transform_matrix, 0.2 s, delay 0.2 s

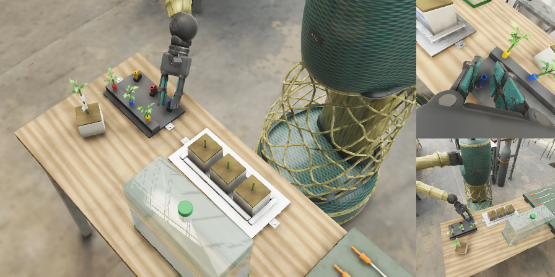R 642 -113 57, 54 52 -66, 70 -72 0, 30. Camera 973 753 1248, -26 -48 -84, -87 49 -1
matrix: 0.477 0.695 0.537 0.642 0.460 -0.719 0.521 -0.113 0.749 -0.001 -0.663 0.057; gripper: 0.030

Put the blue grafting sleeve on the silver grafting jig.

matrix: 0.476 0.697 0.536 0.642 0.461 -0.717 0.523 -0.114 0.749 -0.001 -0.662 0.058; gripper: 0.000
